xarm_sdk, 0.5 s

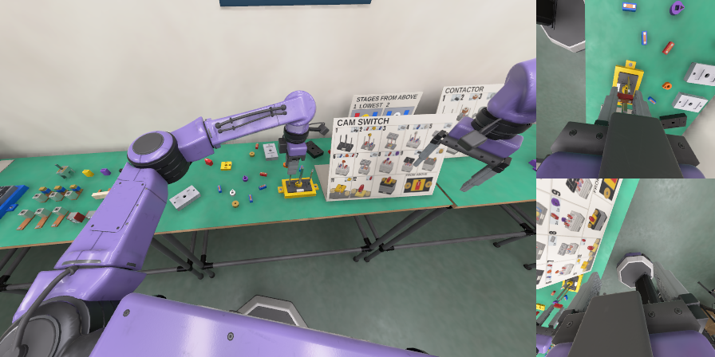R 480 -361 257, 0 0 -100, -64 -76 0, 94. L 546 4 143, 0 1 -100, 96 28 0, 29. Base. Camera 126 11 585, 63 10 -77, 16 -99 0
right.set_servo_cartesian([480.3, -360.8, 257.1, -180.0, -0.1, -40.1])
right.set_gripper_position(850)
left.set_servo_cartesian([545.6, 3.7, 143.5, -179.8, -0.4, 106.3])
left.set_gripper_position(259)
base.move(0.0, 0.0, 0.0)

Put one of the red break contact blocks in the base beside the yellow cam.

right.set_servo_cartesian([480.1, -360.2, 257.6, -180.0, -0.1, -40.1])
left.set_servo_cartesian([557.2, -6.2, 58.4, -180.4, -0.2, 105.3])
left.set_gripper_position(4)
